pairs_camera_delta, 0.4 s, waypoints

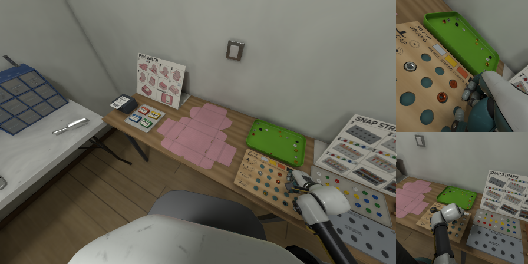R 432 249 634, 0 60 80, 32 -76 57, 10, tips 18 29 107, 18 64 108, 7 44 74, -10 40 66, -22 39 59. Base. Camera 1498, -1 -60 -80

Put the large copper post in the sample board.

position x=-3 y=-50 z=+37 rotation rx=+0.4 ry=-15.4 rz=-20.6 grip=+1 thumb thumb_x=+0 thumb_y=+0 thumb_z=+0 middle middle_x=+0 middle_y=+0 middle_z=-1 ring ring_x=+0 ring_y=+0 ring_z=+0 little little_x=+0 little_y=+1 little_z=-1 | base forward=+0 left=+0 turn_left=+0.0
